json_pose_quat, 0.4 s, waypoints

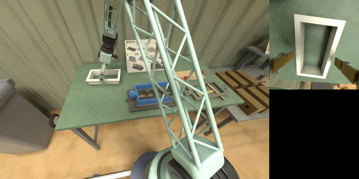R 814 336 64, 6 34 -94, -98 17 0, 176. Base. Head -11 48. Camera 57 195 648, 66 -13 -74, -19 -98 0
{"arm": {"position": [0.814, 0.336, 0.064], "rotation": [0.134, -0.634, 0.754, 0.110], "gripper": 0.176}, "base": [0.000, 0.000, 0.000], "head": [-0.193, 0.837]}

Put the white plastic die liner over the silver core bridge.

{"arm": {"gripper": 0.149}}
